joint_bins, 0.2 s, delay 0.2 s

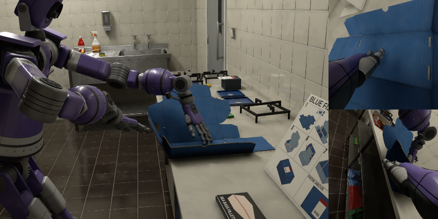R joints 91 67 -104 135 34 -41 33, 365 -129 939, 17 -4 -99, 58 81 7, 29, tips 55 104 75, 27 143 97, 5 153 102, -18 145 98. L joints 80 9 -54 42 56 -73 -23, 603 88 888, -24 26 -94, -64 68 35, 29, tips 56 -104 74, 27 -143 96, 4 -153 102, -18 -145 97. Torso joints 493. Base. Camera 413 -1324 1420, 7 96 -28, 100 -8 -4

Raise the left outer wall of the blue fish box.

131 131 123 128 124 134 105 79 128 128 128 128 128 128 128 128 128 128 128 128 128 128 128 128 128 128 128 39 128 128 128 128 128 128 128 128 128 128 128 128 128 128 128 128
